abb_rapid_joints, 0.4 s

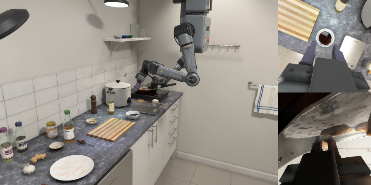R joints 20 23 -64 55 48 -52 -105, 533 -387 90, 57 -64 -52, 78 62 9, 20. L joints -21 -1 16 130 -42 -83 42, 368 301 266, 41 10 -91, 24 -97 0, 46. Torso joints 772. Base. Camera -353 1788 708, 41 -87 -28, -90 -43 1
T_ROB_R: MoveAbsJ [20.0,23.5,-63.9,54.9,48.4,-52.3,-104.8], vmax, fine, tool0;
T_ROB_R: g_MoveTo 19.6;
T_ROB_L: MoveAbsJ [-20.9,-1.0,16.2,129.7,-42.2,-82.6,42.2], vmax, fine, tool0;
T_ROB_L: g_MoveTo 46.3;
Set_torso [772.2];
Set_base [0.0,0.0,0.0];

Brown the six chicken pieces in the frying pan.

T_ROB_R: MoveAbsJ [19.1,24.5,-63.4,57.9,47.9,-53.6,-105.8], vmax, fine, tool0;
T_ROB_R: g_MoveTo 40.6;
T_ROB_L: MoveAbsJ [-20.9,-1.1,16.2,129.7,-42.2,-82.6,42.1], vmax, fine, tool0;
Set_base [-0.1,-0.1,0.0];
